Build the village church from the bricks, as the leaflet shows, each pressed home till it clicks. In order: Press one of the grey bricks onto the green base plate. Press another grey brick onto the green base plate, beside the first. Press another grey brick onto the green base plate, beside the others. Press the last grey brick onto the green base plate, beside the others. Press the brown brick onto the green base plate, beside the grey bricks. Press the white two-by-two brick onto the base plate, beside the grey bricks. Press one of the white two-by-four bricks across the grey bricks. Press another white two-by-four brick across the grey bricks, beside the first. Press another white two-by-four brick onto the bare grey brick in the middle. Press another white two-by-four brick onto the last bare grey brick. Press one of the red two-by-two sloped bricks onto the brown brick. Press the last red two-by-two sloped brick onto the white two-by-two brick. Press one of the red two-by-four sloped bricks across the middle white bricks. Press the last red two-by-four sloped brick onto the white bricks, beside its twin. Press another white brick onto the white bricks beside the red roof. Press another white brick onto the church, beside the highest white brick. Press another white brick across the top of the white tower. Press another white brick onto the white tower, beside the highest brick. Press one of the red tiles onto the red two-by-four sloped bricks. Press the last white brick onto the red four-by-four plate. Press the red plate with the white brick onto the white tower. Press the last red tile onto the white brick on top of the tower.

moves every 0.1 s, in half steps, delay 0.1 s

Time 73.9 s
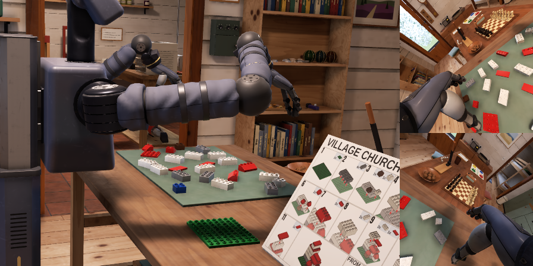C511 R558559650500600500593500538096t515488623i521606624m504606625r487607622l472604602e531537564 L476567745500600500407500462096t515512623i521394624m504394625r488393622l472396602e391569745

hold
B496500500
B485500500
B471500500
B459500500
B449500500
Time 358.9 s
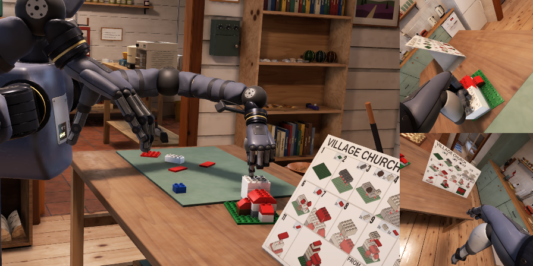C511 R465546464500600500600500497096t515488623i521606624m504606625r487607622l472604602e382550454 L541597617500600500488500599000t521456580i517452625m506457575r490460566l478461560e478545687

L489458542500490500500
L483466562500484500500e462476554
L488480549500488500500
L495492519
hold
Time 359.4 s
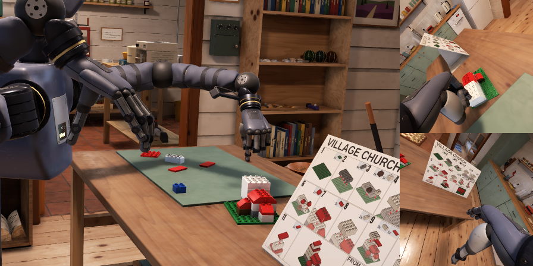C511 R465546464500600500600500497096t515488623i521606624m504606625r487607622l472604602e382550454 L539588627500600500479500598000t521456580i517452625m506457575r490460566l478461560e472540695

hold
hold
hold
L499500502
L499502502
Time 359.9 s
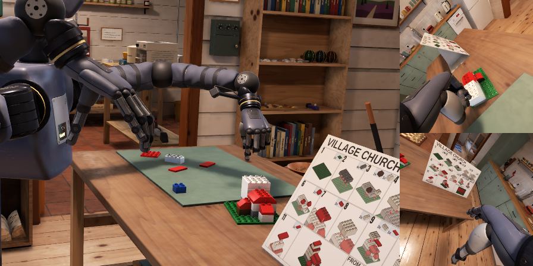C511 R465546464500600500600500497096t515488623i521606624m504606625r487607622l472604602e382550454 L538588627500600500480500598000t521456580i517452625m506457575r490460566l478461560e472540696

hold
hold
hold
Lt500499502i499497501
Lt499502518i498483504
Lt497519538i497462504
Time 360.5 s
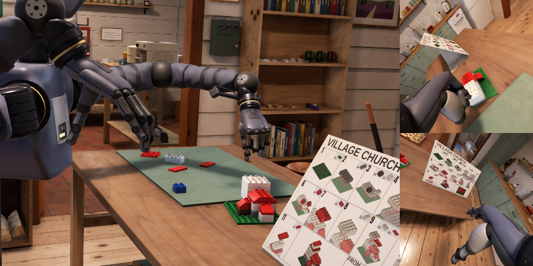C511 R465546464500600500600500497096t515488623i521606624m504606625r487607622l472604602e382550454 L538589627500600500480500598000t521456582i517451625m506457575r490460566l478461560e472540696

Lt495542541i498453500l501500500
Lt495552526i500458496
hold
Lt499519498
Lt500507498
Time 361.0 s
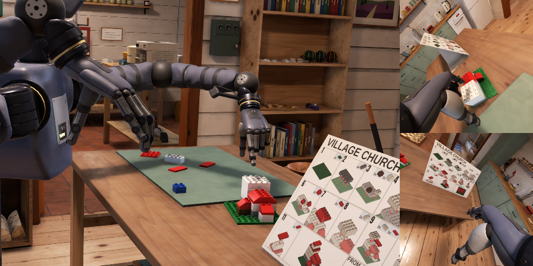C511 R465546464500600500600500497096t515488623i521606624m504606625r487607622l472604602e382550454 L538589627500600500480500598065t515507624i515397625m506457575r490460566l478462560e472540696

Lt500504499
L497500510500496500500t500492501i500505501
L487498553500486500500t500485501i500512501
L476500597500476500500t500487501i500512501
L469502617498472499500t500491500e422502579
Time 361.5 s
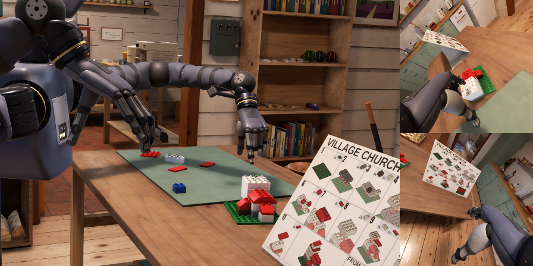C511 R465546463500600500600500497096t515488623i521606624m504606625r487607622l472604602e382550454 L537589634500600501473499596056t515502624i515405627m506457575r490460566l478462560e469540699

L468508619500472500500i500508490e421504571
L470518613499472502500i500510485e424510560
L472528609500472500500t501496494i501511483e424516553
L472534609502472501500t501490487i501507490e428520546
L471538611502472501500t501489483e431518538
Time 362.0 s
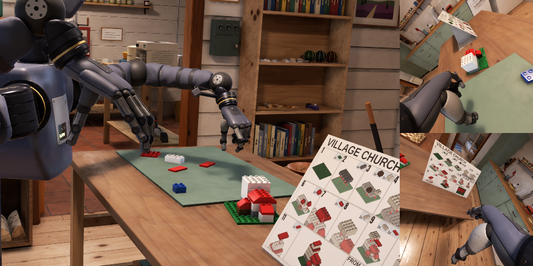C511 R465546463500600500600500497096t515488623i521606624m504606625r487607622l472604602e382550454 L529593665501600500448500586039t516493622i516422610m506457575r490460566l478462560e448542718

L471538611500472500500t500491487i500502499
L472534609500472500500t499494499i501507497m500500498r500500499l501499499
L472530609500472500500t500499498i500501500m500500499l501499500
L472526612500472500500t500499498i500499500
L471524614502472501500m500500501
